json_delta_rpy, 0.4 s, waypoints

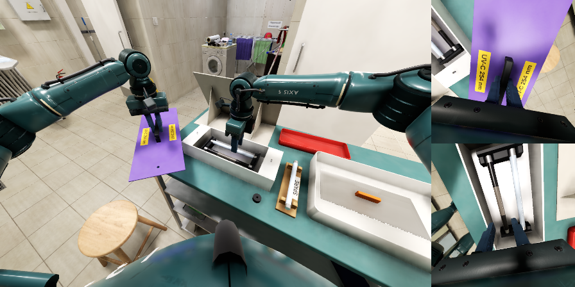R 495 -46 117, 0 -1 -100, 90 -44 0, 35. L 516 240 163, 1 0 -100, -32 95 0, 14. Base. Camera 113 6 467, 74 5 -67, 6 -100 0

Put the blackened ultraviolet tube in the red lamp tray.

{"right": {"position": {"x": -0.4, "y": 1.1, "z": -75.0}, "rotation": {"roll": 0.5, "pitch": 0.0, "yaw": 0.0}}, "left": {"position": {"x": -0.3, "y": -0.1, "z": 1.5}, "grip": 0.00}}
